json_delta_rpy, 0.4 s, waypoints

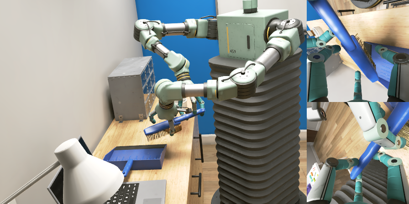R 422 6 954, 20 55 -81, -37 -73 -58, 44, tips 0 -6 137, 32 28 147, -34 24 147. L 533 -53 936, -30 -51 -81, 23 78 -58, 95, tips 0 55 147, 48 -27 147, -48 -28 147. Camera 1325 1053 1542, -52 -78 -35, -80 59 -13

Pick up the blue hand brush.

{"right": {"position": {"x": 0.1, "y": -0.1, "z": 0.8}, "rotation": {"roll": -0.2, "pitch": -0.4, "yaw": 0.0}, "grip": 0.21, "thumb": {"thumb_x": 0.0, "thumb_y": 11.0, "thumb_z": -8.2}, "index": {"index_x": -0.7, "index_y": -10.5, "index_z": -0.9}, "middle": {"middle_x": 1.1, "middle_y": -6.2, "middle_z": -0.3}}, "left": {"position": {"x": -0.1, "y": 0.1, "z": 0.2}, "grip": 0.46, "thumb": {"thumb_x": 0.0, "thumb_y": -22.7, "thumb_z": 0.3}, "index": {"index_x": -10.0, "index_y": 6.0, "index_z": 0.0}, "middle": {"middle_x": 11.0, "middle_y": 6.0, "middle_z": 0.0}}}
